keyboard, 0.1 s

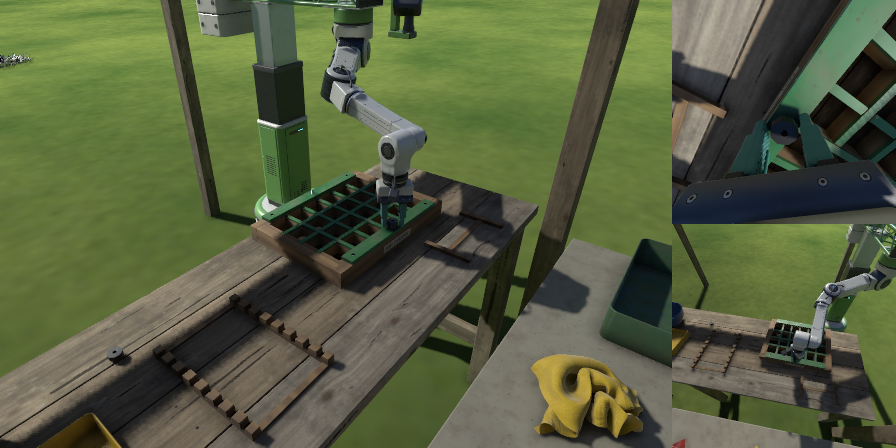R 145 665 1074, 0 100 0, -100 0 -4, 39. Base. Camera 748, -1 53 85, 100 2 0

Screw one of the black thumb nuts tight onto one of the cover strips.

> r1 q3 x39
